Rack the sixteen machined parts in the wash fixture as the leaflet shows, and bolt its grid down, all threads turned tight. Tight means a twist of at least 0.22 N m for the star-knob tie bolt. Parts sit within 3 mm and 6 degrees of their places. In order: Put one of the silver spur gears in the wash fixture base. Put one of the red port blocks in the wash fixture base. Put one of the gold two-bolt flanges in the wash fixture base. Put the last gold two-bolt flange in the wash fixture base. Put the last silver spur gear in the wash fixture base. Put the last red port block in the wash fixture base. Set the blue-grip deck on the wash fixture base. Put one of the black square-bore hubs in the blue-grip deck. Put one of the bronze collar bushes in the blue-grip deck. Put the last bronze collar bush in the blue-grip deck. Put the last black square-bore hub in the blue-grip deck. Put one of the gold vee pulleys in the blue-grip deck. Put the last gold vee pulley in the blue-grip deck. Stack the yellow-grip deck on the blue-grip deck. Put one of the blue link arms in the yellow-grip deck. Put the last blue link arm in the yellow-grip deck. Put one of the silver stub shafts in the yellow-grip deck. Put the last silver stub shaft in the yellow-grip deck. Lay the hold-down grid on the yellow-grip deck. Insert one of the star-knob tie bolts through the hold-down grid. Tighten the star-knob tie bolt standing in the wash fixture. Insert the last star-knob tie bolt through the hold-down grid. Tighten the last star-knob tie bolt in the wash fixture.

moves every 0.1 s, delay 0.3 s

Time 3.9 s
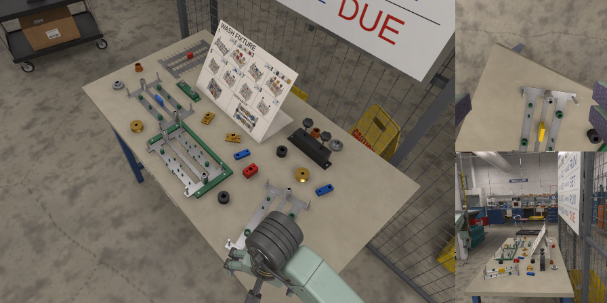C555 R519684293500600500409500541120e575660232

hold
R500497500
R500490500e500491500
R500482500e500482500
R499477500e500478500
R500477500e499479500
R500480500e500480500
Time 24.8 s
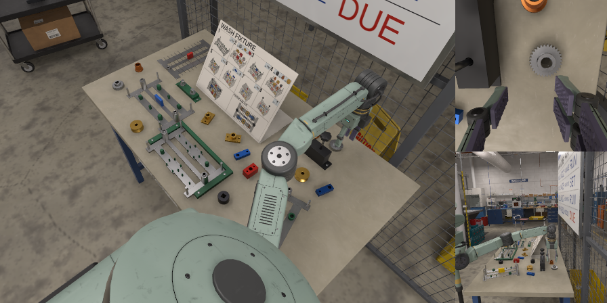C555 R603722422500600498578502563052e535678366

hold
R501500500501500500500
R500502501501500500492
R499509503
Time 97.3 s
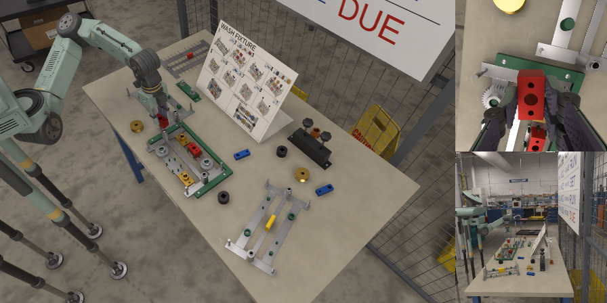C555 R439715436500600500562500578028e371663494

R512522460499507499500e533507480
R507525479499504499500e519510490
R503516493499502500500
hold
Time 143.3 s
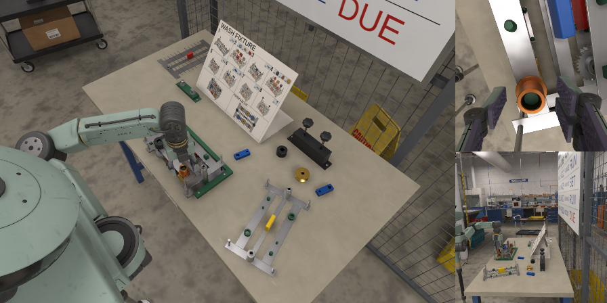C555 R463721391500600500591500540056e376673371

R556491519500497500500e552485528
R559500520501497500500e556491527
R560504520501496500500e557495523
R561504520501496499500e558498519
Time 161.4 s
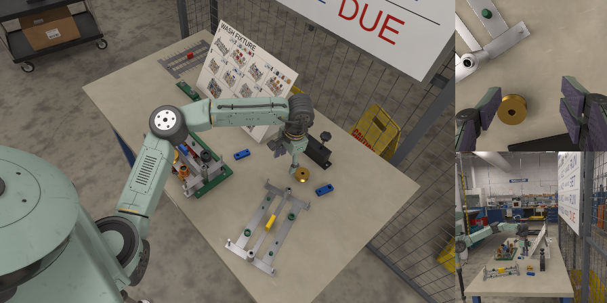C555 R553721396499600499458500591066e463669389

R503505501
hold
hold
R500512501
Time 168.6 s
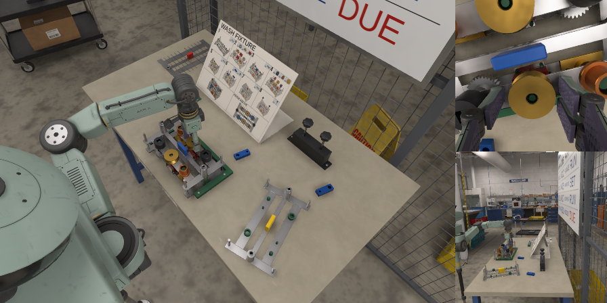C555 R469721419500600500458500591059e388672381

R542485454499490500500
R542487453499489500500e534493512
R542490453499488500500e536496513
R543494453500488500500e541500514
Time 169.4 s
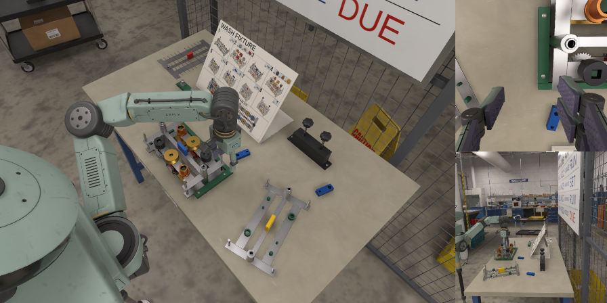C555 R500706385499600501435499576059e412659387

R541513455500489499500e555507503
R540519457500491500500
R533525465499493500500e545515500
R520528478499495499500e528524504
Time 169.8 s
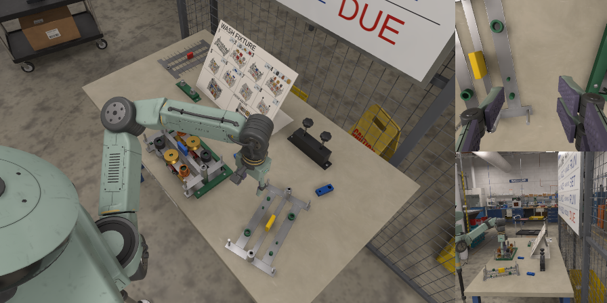C555 R519708364500600500423500564059e434660391

R508525491500497499500e512519504
R502513498
hold
hold
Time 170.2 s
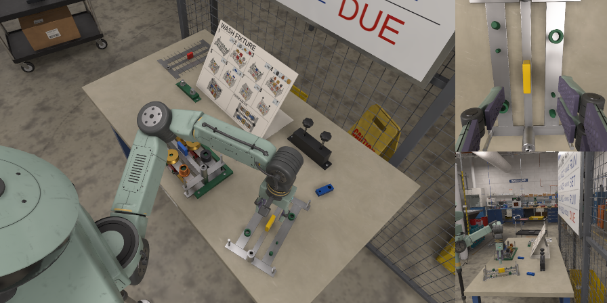C555 R533719349499600500416499555059e454666391

R500515501500500499473
R500529501
R500532500
R500528500e501511503
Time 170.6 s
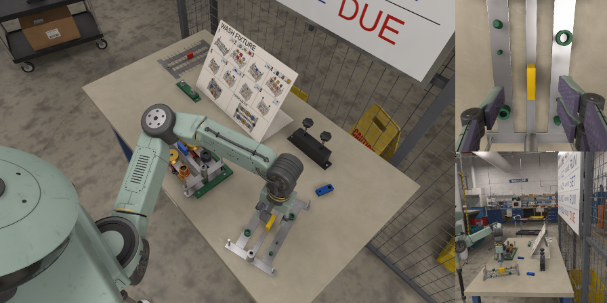C555 R534722348500600500416499554059e455668391

R500517500e501505501
hold
hold
hold
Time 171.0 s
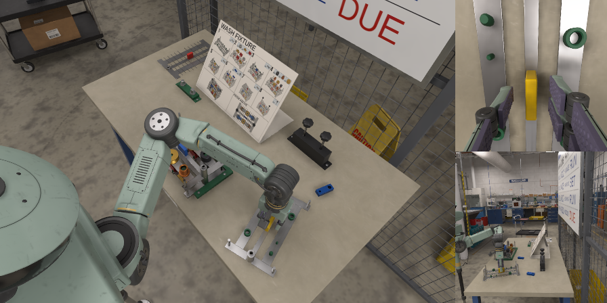C555 R534735348500600500416500554036e455674393

R500500500500500500467
hold
hold
hold
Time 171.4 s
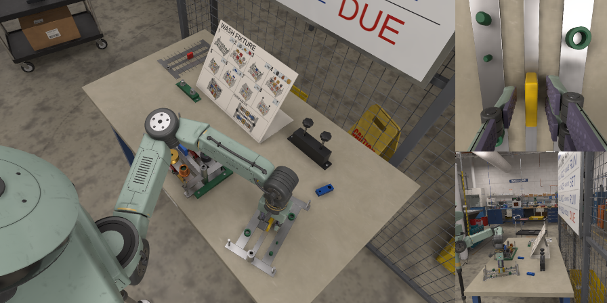C555 R534736348500600500416500554032e455675393

hold
hold
hold
hold
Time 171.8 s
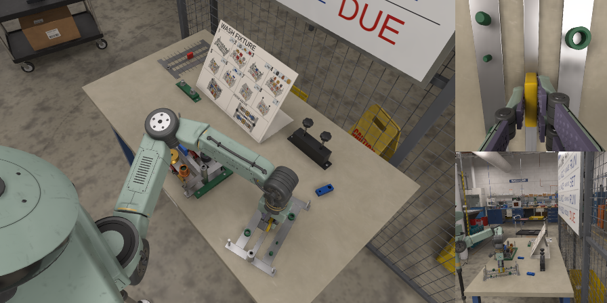C555 R534736348500600500416500554012e455675393

R499497501
R496485504500498500500
R492469508500496500500
R483458515500492500500
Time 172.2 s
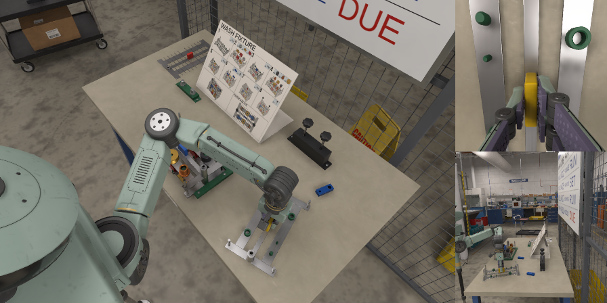C555 R534736348500600500416500554012e455675393

R474455521500487500500e465479499
R469456526500484500500e458478497
R468461528500483500500e458482496
R466466530500481500500e456485494
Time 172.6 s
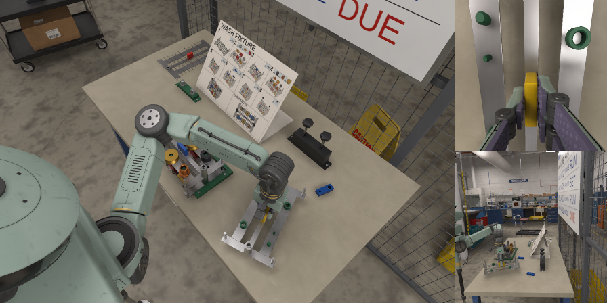C555 R528723353500600500411500545012e450671393

R464471531500480500500e456489493
R461477534501478500500e453492491
R459483536501478500500e453495489
R458490537500478501500e454499488
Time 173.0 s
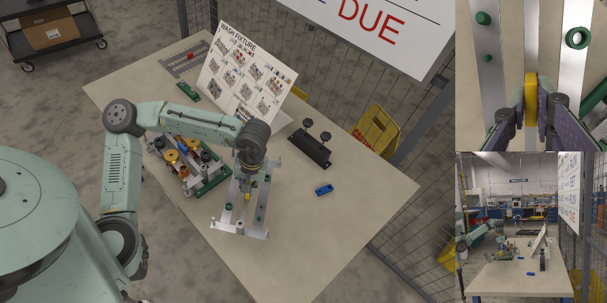C555 R514708366500600499402500519012e431663392

R459495535500479501500e458501487
R459497536500479500500e460503486
R458497537500479500500e461504484
R457497537500480500500e465504484
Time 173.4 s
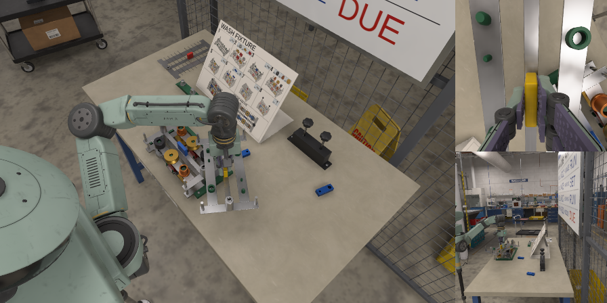C555 R496703381500600500401500485012e410662387

R457497536501481501500e469503484
R459498535501483501500e474503485
R461500534500485501500e478504486
R469504527500489500500e483506490
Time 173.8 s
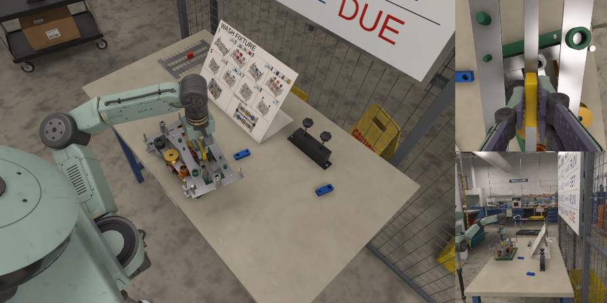C555 R477703398501600499411500455012e393664381

R479507519501492500500e488507494
R489505509e494503497
Re499499499
hold
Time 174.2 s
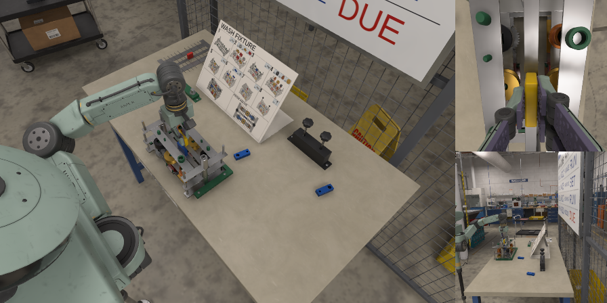C555 R462705411500600500422500438012e383667375

hold
hold
hold
R500498500
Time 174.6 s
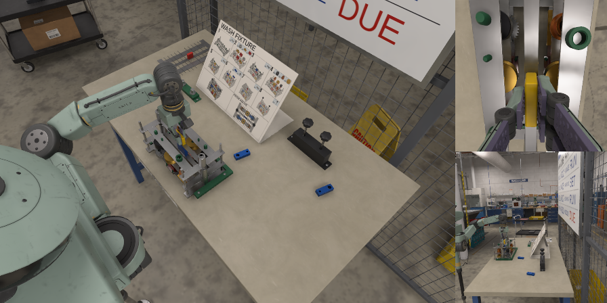C555 R460707412500600500423500436012e381668374

R501500499
R501502499500500501500
R500502499
R500502499
R500502499
R500502500
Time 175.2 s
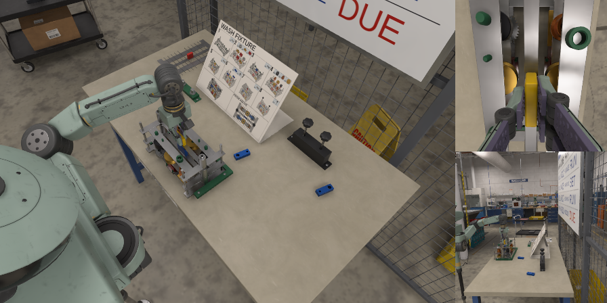C555 R460708412499600500423500436012e381668375

R500501500
hold
R500498499
hold
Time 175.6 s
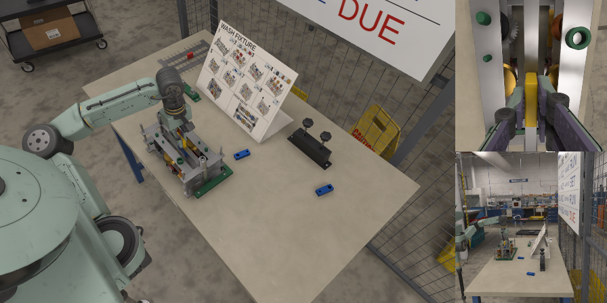C555 R460710412499600500423499436012e381669375

hold
R500497500
hold
hold
hold
R500500500500500500532
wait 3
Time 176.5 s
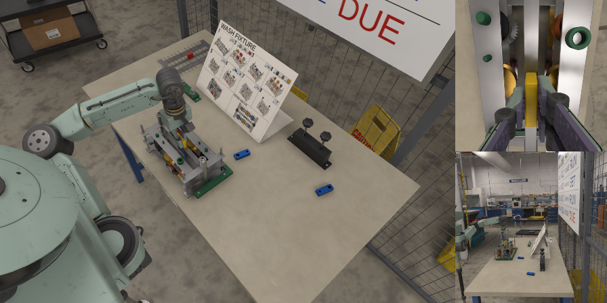C555 R460711412499600500423499436012e381670375

hold
hold
hold
hold
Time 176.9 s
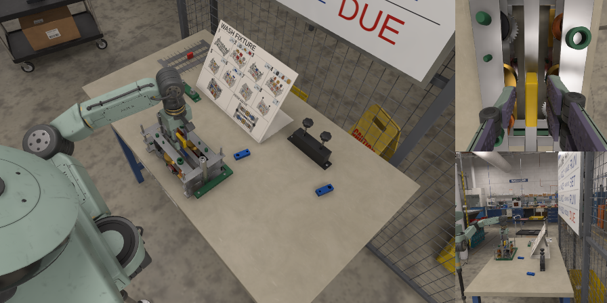C555 R460711412499600500423499436039e381670375

R500495500
R500481500
R507471501500504500500
R527475503500515500500
R545486505500528500500e538495523
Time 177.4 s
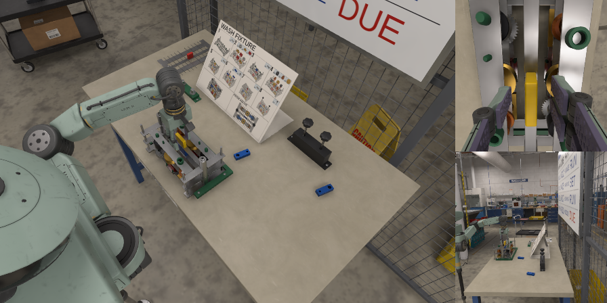C555 R460710412499600500423499436044e381669375

R552503506500538500500e543504527
R550514506500542500500e542512526
R547520505500544499500e537505518
R545522505500545499500e535504514
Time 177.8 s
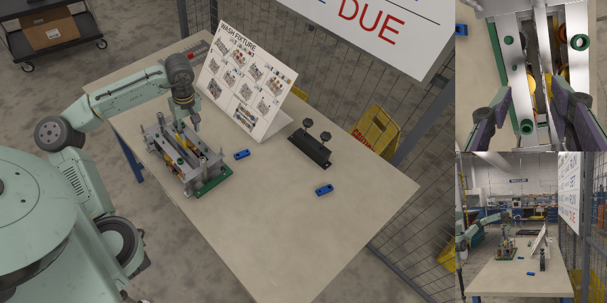C555 R471700413500600500410500455044e392666381

R545523505501545499500e537513516
R545527505501545499500e538520516
R544533505500544500500e539523514
R539537505500540500500e535524511
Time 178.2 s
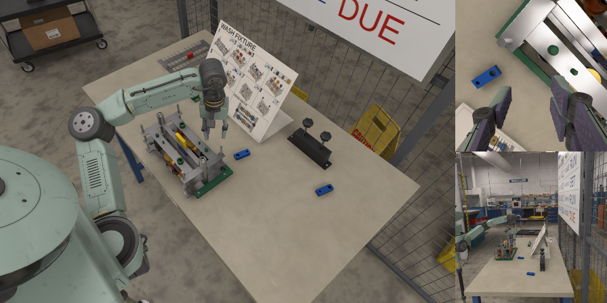C555 R492707416500600499402500520044e409669390

R527537503501529499500e520521507
R512530502501516499500e507517504
R503517501501507499500e501510502
Re498501500
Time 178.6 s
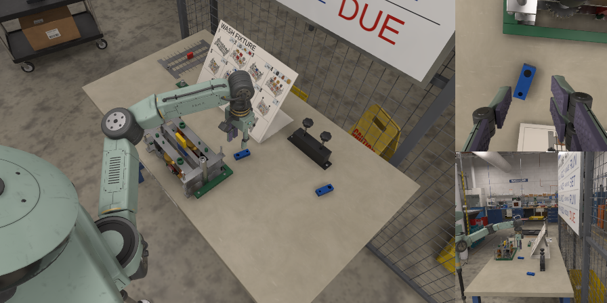C555 R511721418499600499434500576044e426678396

hold
R500500500500500500500
R499503500500502500496
R498512498500507500500
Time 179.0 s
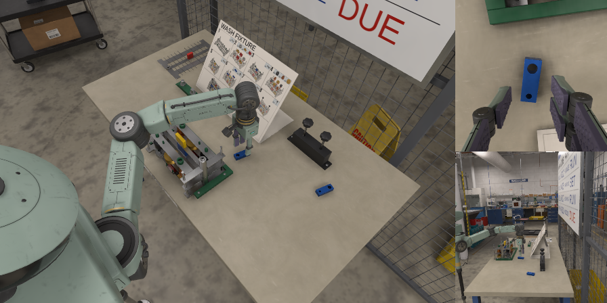C555 R514729418500600500446500584044e428682397

R497520497500510500500
R498521499500507500500
R500516500
R500509500
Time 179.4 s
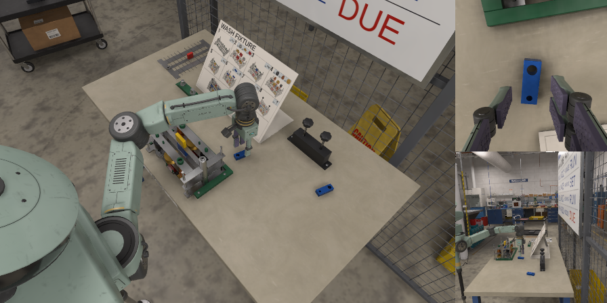C555 R514731418500600500451500587041e427683397

hold
hold
hold
hold
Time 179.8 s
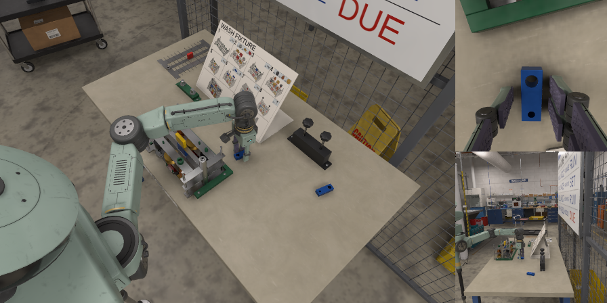C555 R514738418500600500456500590040e426688397

R500500500500500500472
hold
hold
hold
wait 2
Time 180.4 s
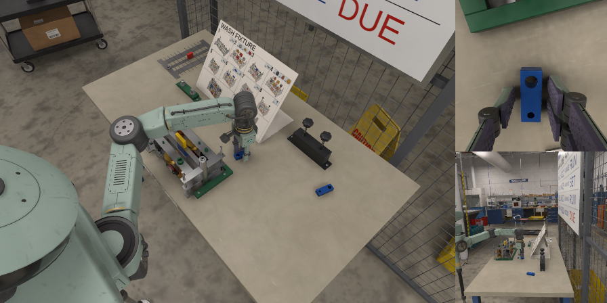C555 R513738418500600500456500590033e426688397

hold
hold
R499495499500501500500
R495483500500502500500
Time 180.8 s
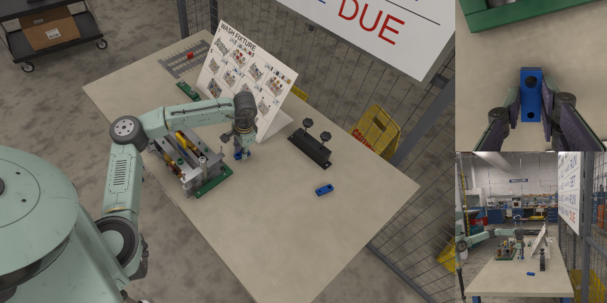C555 R513738418500600500456500590021e426688397

R488469500500505500500e491484497
R475460500500513500500e479480494
R462457500500520500500e469470489
R457457499499525500500e465470486
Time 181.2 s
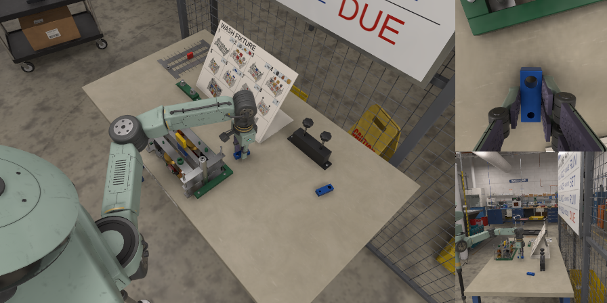C555 R513735418500600500457500590021e425686397

R456458499499528501500e466473484
R453460500499530501500e465473481
R451464499499530501500e465483481
R448471499500531501500e463488479
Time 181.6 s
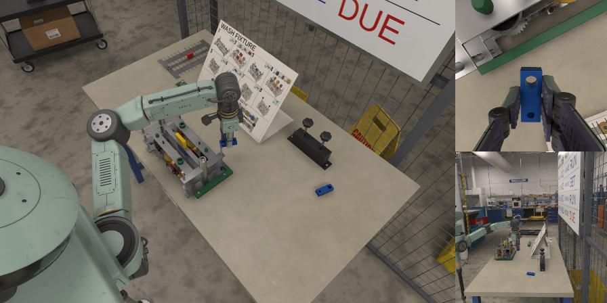C555 R498717417501600501483500599021e413675393

R444479500500531501500e459490475
R441487500499530500500e458497474
R441496500499528500500e459499471
R444505499500525501500e461501469
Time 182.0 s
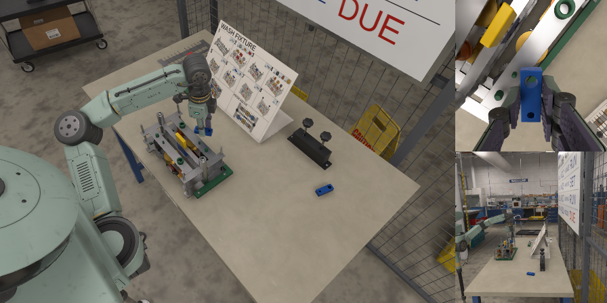C555 R477701417500600501529499596021e397667384

R451512499500520501500e468501471
R466520500499515501500e476507480
R484520500500509500500e488510492
R495513500
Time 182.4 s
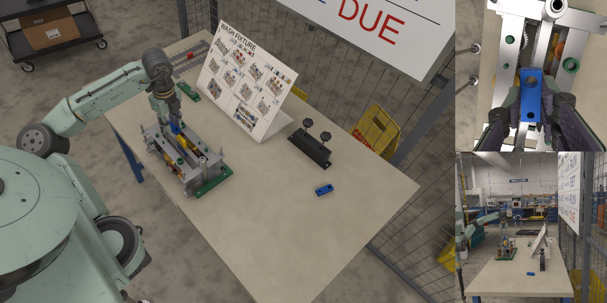C555 R451699417500600500566499575021e378666371

R499503500
hold
hold
R500501500
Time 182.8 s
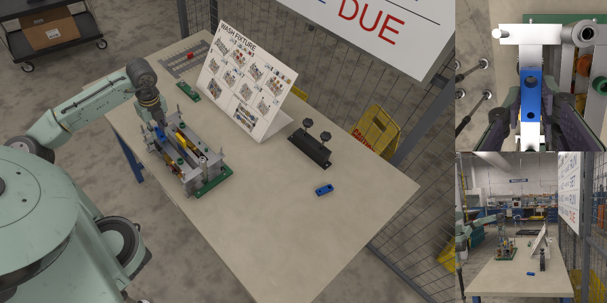C555 R442706417500600500577500564021e371669365

R500503501
R499505501499500501500
R500505501
R500505500500500500500
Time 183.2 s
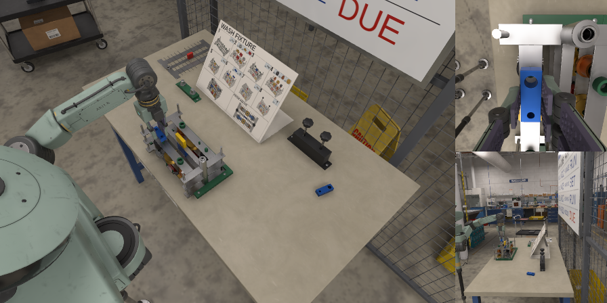C555 R441707417500600500577500564021e371669365

R500506500
R500506500
R500506500
R500506500
